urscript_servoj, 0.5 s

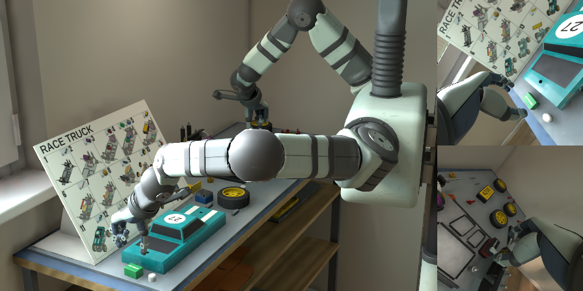R joints 145 -12 -9 112 29 -39 83, 437 -345 149, -2 -1 -100, -20 -98 1, 31, tips 13 9 104, 12 69 105, 5 36 62, -9 34 55. L joints 125 58 43 103 36 2 -65, 544 292 85, 0 -1 -100, -95 32 0, 51, tips 13 -8 105, 20 -71 105, 5 -71 105, -8 -34 56. Torso joints 675. Base. Camera -19 1421 772, 29 -89 -35, -95 -30 -1
servoj([2.5336, -0.2050, -0.1546, 1.9477, 0.5003, -0.6750, 1.4401]) # right
rq_move(158) # right
set_thumb([0.013, 0.009, 0.104]) # right
set_index([0.012, 0.069, 0.105]) # right
set_middle([0.005, 0.036, 0.062]) # right
set_ring([-0.009, 0.034, 0.055]) # right
servoj([2.1741, 1.0122, 0.7566, 1.8053, 0.6215, 0.0315, -1.1310]) # left
rq_move(95) # left
set_thumb([0.013, -0.008, 0.105]) # left
set_index([0.020, -0.071, 0.105]) # left
set_middle([0.005, -0.071, 0.105]) # left
set_ring([-0.008, -0.034, 0.056]) # left
set_torso([0.675])
set_base([0.000, 0.000, 0.0000])

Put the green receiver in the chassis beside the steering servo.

servoj([2.5324, -0.2051, -0.1547, 1.9458, 0.5006, -0.6763, 1.4397]) # right
set_index([0.013, 0.069, 0.105]) # right
servoj([2.1190, 1.0020, 0.7390, 1.7903, 0.5589, 0.0486, -1.1729]) # left
rq_move(96) # left
set_index([0.019, -0.071, 0.105]) # left
set_middle([0.005, -0.070, 0.105]) # left
set_ring([-0.009, -0.034, 0.055]) # left
